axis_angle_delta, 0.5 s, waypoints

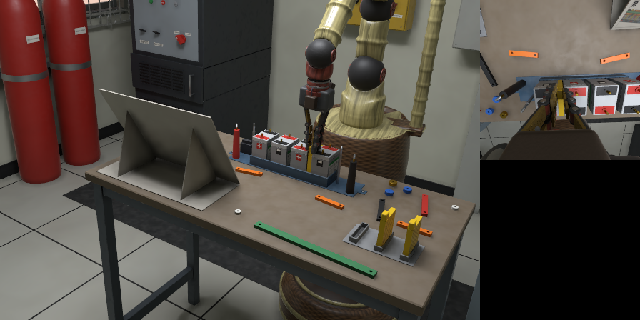R 467 -36 124, 0 0 -100, -10 -99 0, 12. Base. Camera 1799 413 713, -80 -42 -42, -47 88 2

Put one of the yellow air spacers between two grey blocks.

position: -0.1 0.0 0.0; gripper: 2.5
base: 0.0 0.0 0.0
